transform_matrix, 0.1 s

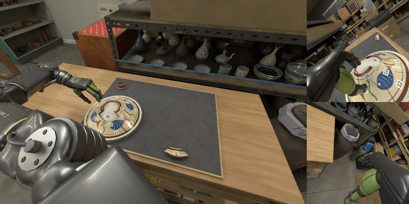R 331 -352 364, 0 0 -100, 100 0 0, 96, tips 15 -12 123, 21 106 124, 4 106 125, -13 107 122, -28 104 102. L 187 592 133, 22 -35 -91, -55 73 -42, 54, tips 15 -12 125, 24 -81 126, 6 -81 126, -10 -40 66, -21 -39 59. Base. Head 46 46. Camera 75 59 593, 49 50 -72, 71 -70 0
right matrix: 0.000 1.000 0.000 0.331 1.000 0.000 0.000 -0.352 0.000 0.000 -1.000 0.364; gripper: 0.096; thumb: 0.015 -0.012 0.123; index: 0.021 0.106 0.124; middle: 0.004 0.106 0.125; ring: -0.013 0.107 0.122; little: -0.028 0.104 0.102
left matrix: -0.807 -0.548 0.220 0.187 -0.589 0.726 -0.354 0.592 0.034 -0.415 -0.909 0.133; gripper: 0.054; thumb: 0.015 -0.012 0.125; index: 0.024 -0.081 0.126; middle: 0.006 -0.081 0.126; ring: -0.010 -0.040 0.066; little: -0.021 -0.039 0.059
base: 0.000 0.000 0.000
head: 0.795 0.800

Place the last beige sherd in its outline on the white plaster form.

right matrix: 0.000 1.000 0.000 0.332 1.000 0.000 0.000 -0.352 0.000 0.000 -1.000 0.363
left matrix: -0.858 -0.479 0.185 0.193 -0.512 0.775 -0.370 0.579 0.034 -0.413 -0.910 0.148; thumb: 0.015 -0.011 0.125; index: 0.024 -0.082 0.125; little: -0.021 -0.039 0.060
head: 0.793 0.800
